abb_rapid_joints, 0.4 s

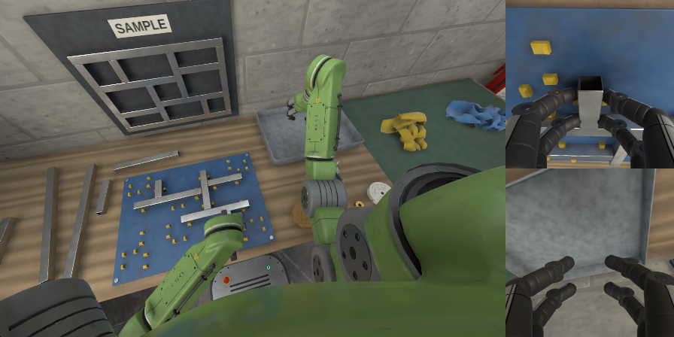R joints 15 -5 72 64 131 132 42, 585 -334 178, 44 -13 -89, 27 96 0, 35, tips 18 -25 146, 18 26 146, -18 25 146, -18 -25 146. L joints -57 -64 73 100 21 -117 1, 290 18 23, 37 -1 -93, 2 100 -1, 19, tips 18 18 146, 18 -18 146, -18 -18 146, -18 18 146. Torso joints 669. Base. Camera 98 -17 672, 51 -13 -85, -25 -97 0
T_ROB_R: MoveAbsJ [15.0,-4.6,71.7,64.5,131.2,131.9,42.4], vmax, fine, tool0;
T_ROB_R: g_MoveTo 34.6;
T_ROB_R: Set_thumb [18.3,-25.0,146.2];
T_ROB_R: Set_index [18.4,25.6,146.1];
T_ROB_R: Set_middle [-18.4,25.2,146.3];
T_ROB_R: Set_ring [-18.4,-25.2,146.0];
T_ROB_L: MoveAbsJ [-56.8,-64.2,73.0,99.9,21.4,-117.2,1.4], vmax, fine, tool0;
T_ROB_L: g_MoveTo 19.4;
T_ROB_L: Set_thumb [18.2,17.5,145.6];
T_ROB_L: Set_index [18.4,-17.9,145.6];
T_ROB_L: Set_middle [-18.4,-17.8,145.8];
T_ROB_L: Set_ring [-18.4,17.5,146.2];
Set_torso [668.6];
Set_base [0.0,0.0,0.0];

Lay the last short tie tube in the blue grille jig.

T_ROB_R: g_MoveTo 34.2;
T_ROB_R: Set_thumb [18.3,-25.1,146.2];
T_ROB_R: Set_index [18.4,24.9,146.0];
T_ROB_R: Set_middle [-18.4,25.6,146.2];
T_ROB_R: Set_ring [-18.4,-25.3,146.0];
T_ROB_L: MoveAbsJ [-56.9,-64.2,72.4,100.2,20.9,-116.4,1.2], vmax, fine, tool0;
T_ROB_L: g_MoveTo 5.6;
T_ROB_L: Set_thumb [18.2,16.0,145.2];
T_ROB_L: Set_index [18.4,-16.0,144.8];
T_ROB_L: Set_middle [-18.4,-15.8,144.8];
T_ROB_L: Set_ring [-18.4,15.1,145.3];
Set_base [0.2,0.2,0.0];
